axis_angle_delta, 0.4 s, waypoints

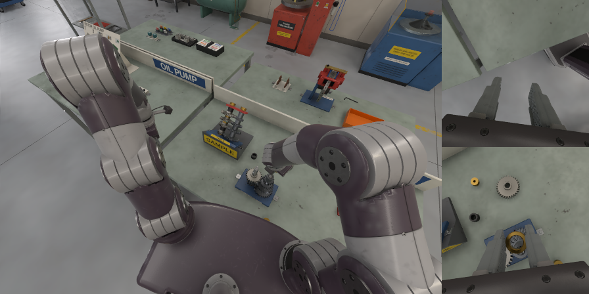R 385 -97 1054, 39 -24 -89, -51 -86 1, 32. L 311 402 1103, -1 0 -100, -73 -68 1, 44. Base. Camera 8 23 1683, 52 17 -83, 31 -95 0

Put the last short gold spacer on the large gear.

right position: -1.0 7.1 -0.6; rotation: 0.66 0.35 0.67 0.8; gripper: 0.0
left position: 0.0 0.1 0.0
base: 0.0 0.0 0.0
